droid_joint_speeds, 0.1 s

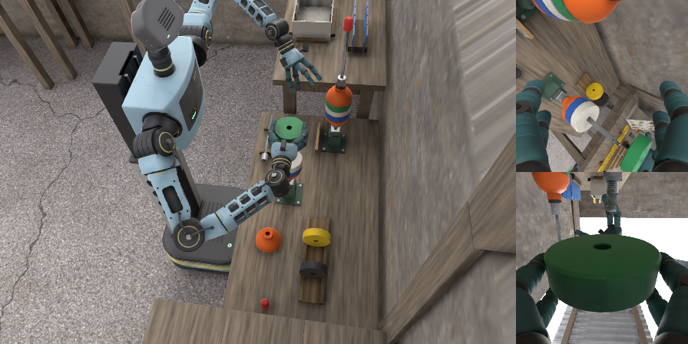R joints 28 47 -41 110 -47 47 13, 432 -15 1057, 3 100 -3, -100 3 -1, 100, tips 19 -58 131, 19 58 131, -19 51 133, -19 -51 133. L joints 1 106 -16 129 -69 22 -13, 459 243 1012, 52 -52 -67, 59 -35 73, 112, tips 19 66 131, 19 -66 131, -19 -66 131, -19 66 131. Torso joints 715. Base. Camera 556 -884 2125, -16 53 -83, 98 16 -8

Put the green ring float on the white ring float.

[-0.06, -0.05, -0.03, -0.06, -0.01, 0.01, -0.10, 0.24, 0.000, 0.000, 0.000, 0.000, 0.000, 0.000, 0.000, 0.015, -0.001, 0.000, -0.013, -0.004, 0.00, 0.00, 0.00, 0.00, 0.00, 0.00, 0.00, 0.00, 0.000, 0.000, 0.000, 0.000, 0.000, 0.000, 0.000, 0.000, 0.000, 0.000, 0.000, 0.000, 0.000, 0.000, 0.000, 0.00]
